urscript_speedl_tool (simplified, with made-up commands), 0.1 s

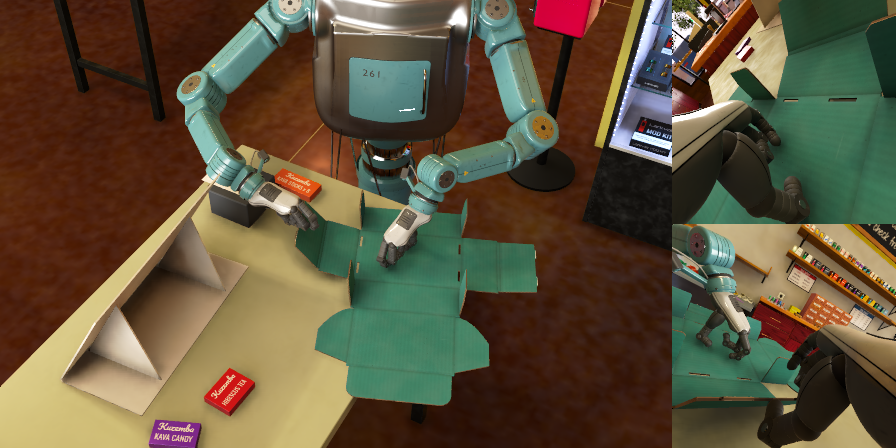R -71 1298 1283, 52 85 -12, 61 -46 -64, 28, tips 16 17 107, 16 77 108, 6 44 74. L 128 1386 1274, 0 100 -1, 67 1 74, 28, tips 16 -17 107, 16 -77 107, 6 -44 74. Base. Camera 1385, 0 71 71, 100 1 0

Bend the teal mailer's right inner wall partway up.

right: speedl(in_tool([0.068, 0.113, -0.016, 0.05, -0.07, 0.24]), a=5)
right: rq_move(182)
right: set_thumb([0.000, 0.000, 0.000])
right: set_index([0.000, 0.000, 0.000])
right: set_middle([0.000, 0.000, 0.000])
left: speedl(in_tool([0.000, 0.000, 0.000, 0.00, 0.00, 0.00]), a=5)
left: rq_move(174)
left: set_thumb([0.000, 0.000, 0.000])
left: set_index([0.000, 0.000, 0.000])
left: set_middle([0.000, 0.000, 0.000])
set_base([0.000, 0.000, 0.00])
